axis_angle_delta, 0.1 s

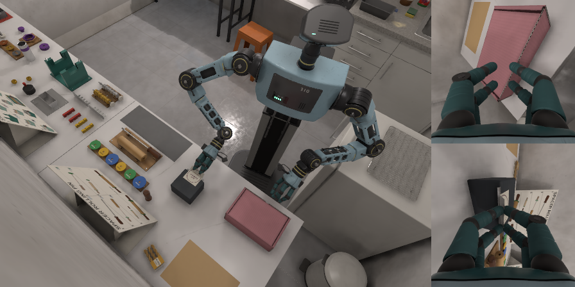R 421 -267 90, 91 -19 -37, 37 -7 93, 0, tips 19 -6 130, 19 7 130, -19 6 131, -19 -6 131. L 404 114 142, 69 -29 -67, -73 -23 -65, 18, tips 19 17 131, 19 -17 131, -19 -17 130, -19 17 131. Base. Camera 953 -18 1253, -51 -17 -84, -42 91 7

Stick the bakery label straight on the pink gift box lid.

right position: 0.2 0.0 0.3; rotation: 0.33 0.94 0.00 1.5; thumb: 0.0 0.7 -0.3; index: 0.0 -1.1 -0.5; middle: 0.0 -1.3 -0.7; ring: 0.0 1.3 -0.7
left position: 2.1 1.6 0.5; rotation: -0.48 0.63 0.61 12.3; index: 0.0 0.0 0.0; middle: 0.0 0.0 0.0; ring: 0.0 0.0 0.0
base: 0.0 0.0 0.0
